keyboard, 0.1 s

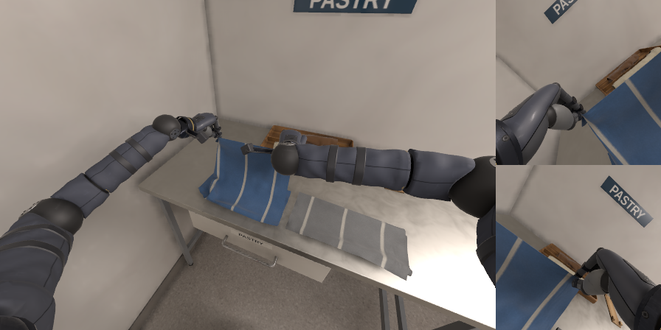R 125 379 520, 14 86 48, 24 -50 83, 0, tips 13 40 125, 17 52 126, 6 45 62, -10 43 56, -22 41 51. L -114 380 624, 26 87 43, -45 50 -74, 0, tips 12 -48 122, 22 -49 125, 3 -49 125, -13 -47 121, -27 -49 109. Base. Head 11 40. Camera 1446, 0 64 77, 100 0 0

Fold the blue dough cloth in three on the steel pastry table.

R> d3 f5 w7 L> d3 f5 w7
